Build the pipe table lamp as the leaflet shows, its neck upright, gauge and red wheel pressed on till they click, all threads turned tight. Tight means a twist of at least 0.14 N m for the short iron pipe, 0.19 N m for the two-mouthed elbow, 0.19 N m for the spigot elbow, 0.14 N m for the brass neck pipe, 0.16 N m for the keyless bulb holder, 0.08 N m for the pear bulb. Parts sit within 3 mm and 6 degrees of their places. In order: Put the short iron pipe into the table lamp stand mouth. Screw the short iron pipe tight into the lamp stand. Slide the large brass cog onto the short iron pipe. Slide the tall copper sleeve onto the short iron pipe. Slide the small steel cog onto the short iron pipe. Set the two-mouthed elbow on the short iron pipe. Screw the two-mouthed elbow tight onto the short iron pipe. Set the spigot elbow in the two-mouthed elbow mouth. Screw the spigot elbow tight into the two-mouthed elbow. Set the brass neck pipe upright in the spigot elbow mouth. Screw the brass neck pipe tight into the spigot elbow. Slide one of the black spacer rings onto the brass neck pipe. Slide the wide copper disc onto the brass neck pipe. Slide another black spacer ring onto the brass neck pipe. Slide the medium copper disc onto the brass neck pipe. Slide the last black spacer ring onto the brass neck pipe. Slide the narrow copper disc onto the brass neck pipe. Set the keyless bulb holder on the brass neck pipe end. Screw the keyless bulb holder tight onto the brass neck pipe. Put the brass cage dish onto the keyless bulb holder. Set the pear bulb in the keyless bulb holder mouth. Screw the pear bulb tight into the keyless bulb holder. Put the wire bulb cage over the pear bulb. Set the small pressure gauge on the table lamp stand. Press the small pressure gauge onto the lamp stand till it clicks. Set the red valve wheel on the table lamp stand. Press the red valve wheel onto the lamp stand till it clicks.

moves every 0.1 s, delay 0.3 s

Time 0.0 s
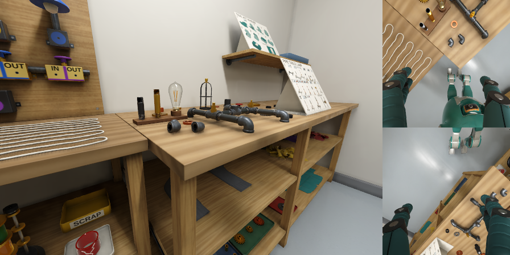C514 R575449306500600500403499526126t500425646i512574647m488574647e614417247 L478449333499600500597501475126t500575645i512426647m488426647e415416303 E514515

hold
R500498500 L500498500
R500492499e502499503 L500492499e501502506
R499485499e502496505 L500485499e501501509
R500480500501500500500e501490505 L500481500501500500500e502495508
R500476499e499486504 L499476499e503491506
R500474498e498483503 L499473499e504487504
R500475499e497482502 L500475499500500500500e504485502
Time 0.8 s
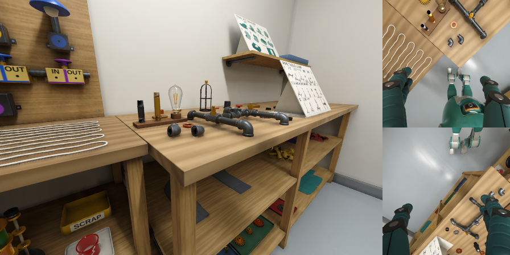C514 R575448305499600501403499525126t500425646i512574647m488574647e615420248 L478447332500600500597501475126t500575645i512426647m488426647e415420305 E514515

R500479500e498481500 L500479499e502484500
R499480500e498480498 L500480499e501482498
R499478499501500500500e498479498 L500478499501500500500e501479497
R500476499e497478497 L500476499e501477495
R500478499e497477496 L500477499e501478495
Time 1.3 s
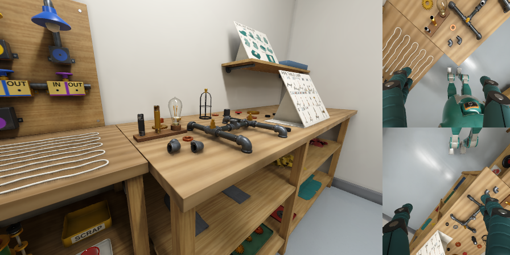C514 R575446303500600501403499526126t500425646i512574647m488574647e613423248 L477446330500600501597501475126t500575645i512426647m488426647e417425305 E514515

R500479499e496477495 L500479500e501478494
R499478500501500500500e495477495 L500479500e502479494
R499478499e494477494 L500479499e502479493
R500482499e494479494 L500482499e502482493
R501485500e494483495 L500485500e502484494
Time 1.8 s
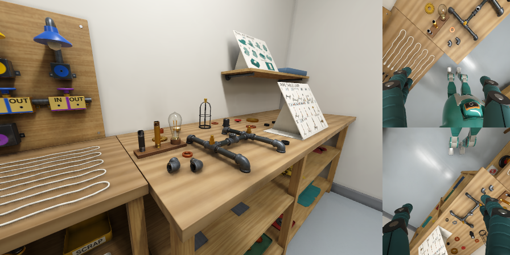C514 R574448301500600502403499526126t500425646i512574647m488574647e611425244 L477447328500600502597501475126t500575645i512426647m488426647e417427301 E514515

R500488501e494485497 L500487501e503486493
R500488502499500500500e492485496 L500487502e504486492
R501491502e490486496 L501491503499500500500e505487490
R501499504498500500500e491492498 L501500504e506491491
R501504504e495498501 L501504504499500500500
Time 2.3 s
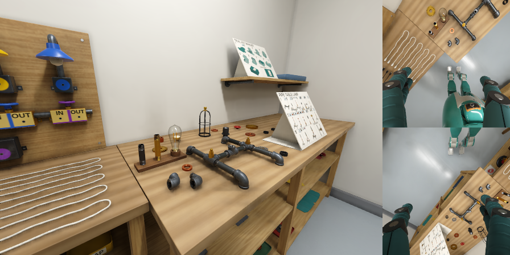C514 R574451299500600503403499526126t500425646i512574647m488574647e608427240 L476451326500600502597501475126t500575645i512426647m488426647e418429295 E514515

R501507504 L501507504
hold
hold
hold
B501499500
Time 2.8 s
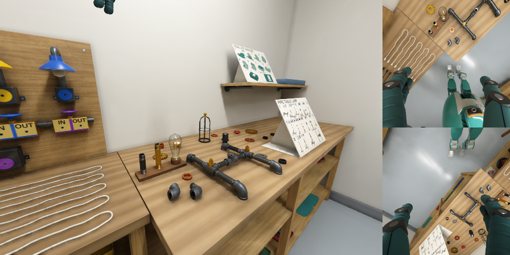C514 R574459301500600499403500526126t500425646i512574647m488574647e604431240 L477459328499600499597501475126t500575645i512426647m488426647e421434293 E514515

B504497501
B509493503
B514488505
B520484506
B525480507
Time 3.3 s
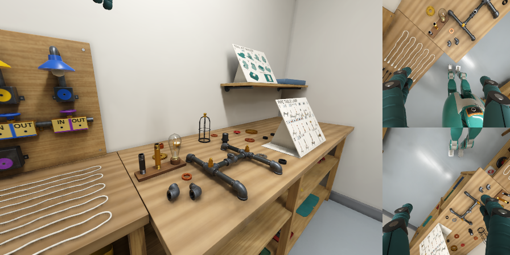C514 R574458301500600501403500526126t500425646i512574647m488574647e604431239 L477458328500600500597500475126t500575645i512426647m488426647e421433293 E514515

B530476508
B534473510
B537471511
B540468512
B543466513
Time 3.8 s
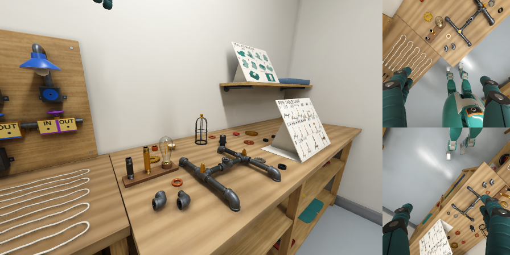C514 R574458301500600501403500526126t500425646i512574647m488574647e603430238 L477458328500600500597500475126t500575645i512426647m488426647e419433292 E514515

B545465514
B546464514
B547463514
B547463514
B546463514
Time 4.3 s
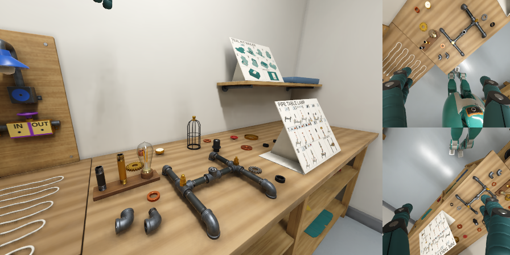C514 R574458301500600501403500526126t500425646i512574647m488574647e602430237 L477458328500600500597500475126t500575645i512426647m488426647e418433291 E514515

B545464513
B543465513
B541468512
B538470511
B534473510
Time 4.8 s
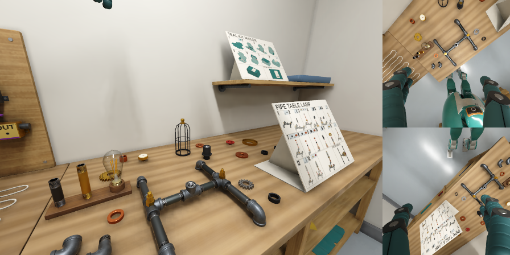C514 R574458301500600501403499526126t500425646i512574647m488574647e602430237 L477458328500600500597501475126t500575645i512426647m488426647e418433291 E514515

B530476509
B526480508
L498499498 B521483506
B515487505
B510492503
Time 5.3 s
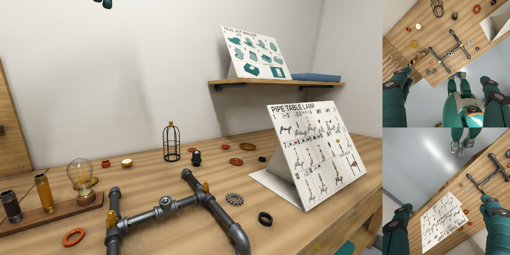C514 R574458301500600501403499526126t500425646i512574647m488574647e603430238 L477458328499600500597501475126t500575645i512426647m488426647e419433291 E514515

L498499498500500500500 B505496502
hold
hold
hold
hold
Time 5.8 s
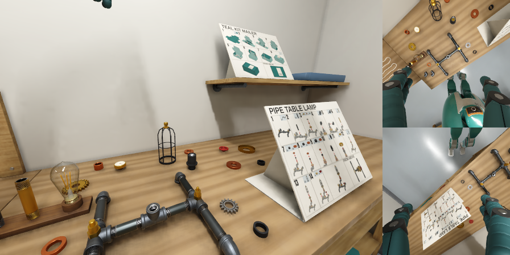C514 R574458301500600501403499526126t500425646i512574647m488574647e604430239 L477458328499600500597501475126t500575645i512426647m488426647e420433292 E514515

hold
hold
hold
L492507499500498500500t500498500i500502500m500502500e489500497
R500500500 L483515498500495500500t500490500i500510500m500510500e477499492
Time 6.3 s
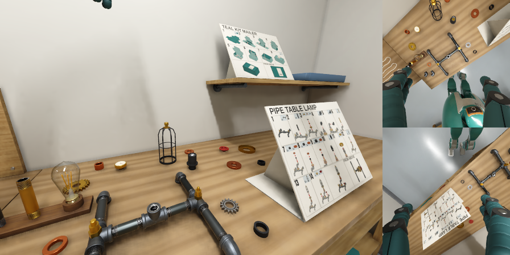C514 R574458301500600501403499526126t500425646i512574647m488574647e604430239 L477458328499600500597501475126t500575645i512426647m488426647e420433292 E514515

L473523497500491500500t500488500i500512500m500512500e466497486
L465529495500488500500t500489500i500511500m500511500e459498481
L460536495500485500500t500492500i500511500m500511500e457505481
L459535495500483499500t500494500i500511500m500511500
L459536495500481500500t500495500i500511500m500511500
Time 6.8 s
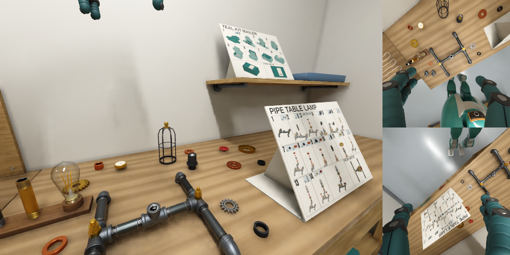C514 R574458301500600501403499526126t500425646i512574647m488574647e604430239 L468465327499600500599501484111t500565646i512437647m488437647e412432289 E514515

L459536495500480500500t500494500i500511500m500511500
L459536495500479500500t500493500i500511500m500511500
L459536495500478500500t500492500i500511500m500511500
L459536495500477500500t500491500i500512500m500512500
L458536495500477500500t500491500i500512500m500512500
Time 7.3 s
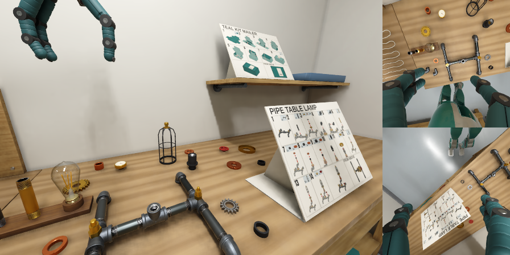C514 R574458301500600501403499526126t500425646i512574647m488574647e604430239 L446485324500600500598500519085t500555646i512453647m488453647e390438279 E514515

L458537495500477500500t500491500i500512500m500512500
L459536495500477500500t500492500i500505500m500505500
L459536495500478500500t500489500i500505500m500505500
L459536495500479500500t500488500
L459536495500479500500t500495499i500505499m500505499
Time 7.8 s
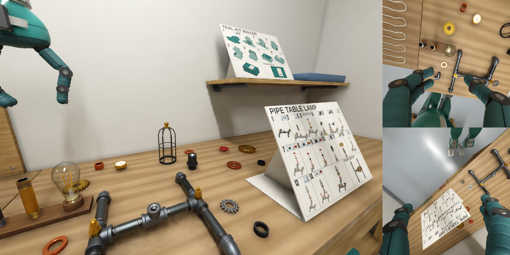C514 R574458301500600501403499526126t500425646i512574647m488574647e604430240 L423505321500600500581500558054t500542646i512470647m488470647e375446266 E514515

L460537495500480500500t500481494i500516495m500516495
L462539495500482500500t500494499i500504499m500504499
L466540496500484500500t500483495i500510497m500510497
L474538497500487500500t500505502i500492502m500492502
L483534498500490500500t500507502
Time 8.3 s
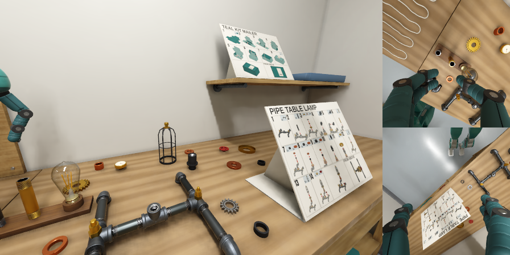C514 R574458301500600501403499526126t500425646i512574647m488574647e604430240 L401525318500600500553500585025t500523643i512481645m488481645e367450255 E514515

L492527499501493501500
L497519500501496501500
L499510500500498500500
L500503500
hold
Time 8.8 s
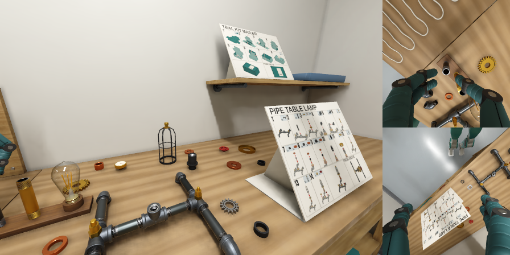C514 R574458301500600501403499526126t500425646i512574647m488574647e604430239 L391543317500600500535500594034t500526645i512475646m488475646e365453254 E514515

hold
L504508500
L507516500
L506523500
L502525500
L500522500
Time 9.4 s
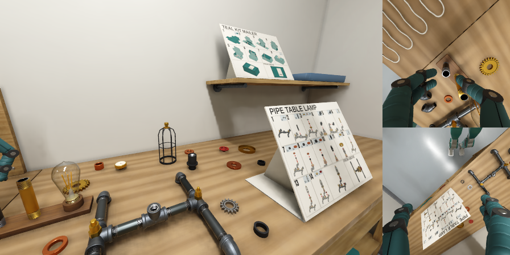C514 R574458301500600501403499526126t500425646i512574647m488574647e604430240 L392547317500600500534500594036t500527645i512474646m488474646e366454255 E514515

L500516500e503503508
L500508500e503500506
hold
hold
hold
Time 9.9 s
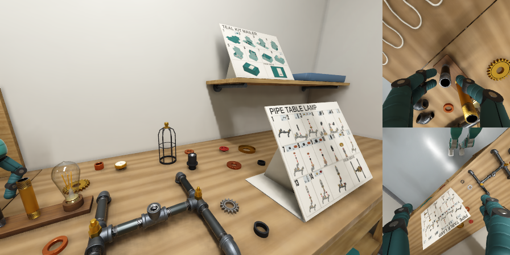C514 R574458301500600501403499526126t500425646i512574647m488574647e604430240 L393558317500600500534500594036t500527645i512474646m488474646e367457261 E514515

Lt500497500i500503500m500503500
Lt500496500i500504500m500504500
Lt500496500i500504500m500504500
Lt500496500i500504500m500504500
Lt500496500i500504500m500504500
Lt500496500i500504500m500504500
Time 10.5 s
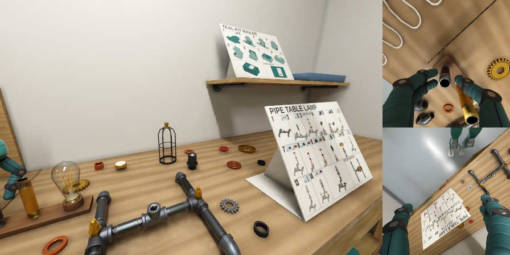C514 R574458301500600501403499526126t500425646i512574647m488574647e604430240 L393558317500600500534500594030t500524645i512477646m488477646e368457261 E514515

Lt500496500i500504500m500504500
Lt500496500i500504500m500504500
Lt500496500i500504500m500504500
Lt500496500i500504500m500504500
Lt500501500i500499500m500504500
Lm500504500
